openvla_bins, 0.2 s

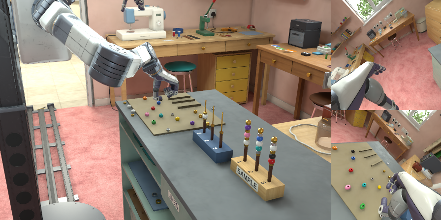R -1 -38 1400, 0 93 37, 79 -23 57, 15, tips 17 26 106, 18 68 107, 6 44 74, -10 40 66, -21 39 60. L -164 -511 1834, 0 93 37, -79 22 -57, 96, tips 15 12 123, 21 -106 124, 4 -106 125, -13 -107 122, -28 -104 102. Base. Camera 591, 0 -93 -37

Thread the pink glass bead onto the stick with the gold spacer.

105 133 156 128 130 129 39 128 128 128 128 128 128 128 128 128 128 128 128 128 128 128 128 128 128 128 128 128 255 128 128 128 128 128 128 128 128 128 128 128 128 128 128 128 128 128 128
